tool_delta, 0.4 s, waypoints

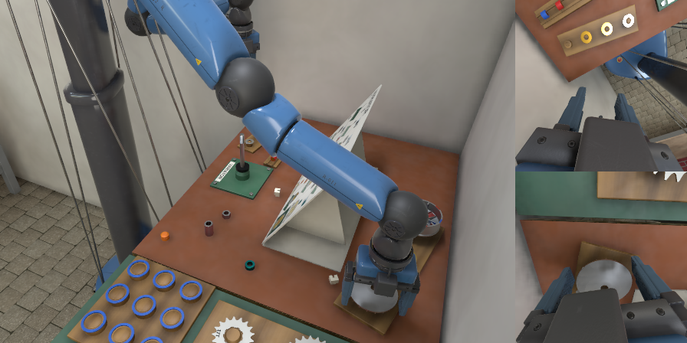R 225 661 452, 0 100 0, -98 -1 20, 94. L -40 529 1146, 1 100 0, -90 1 -44, 49. Base. Camera 704, 1 62 79, 100 -1 0

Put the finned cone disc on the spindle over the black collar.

R500499506500500500500 L500500500 B500500500
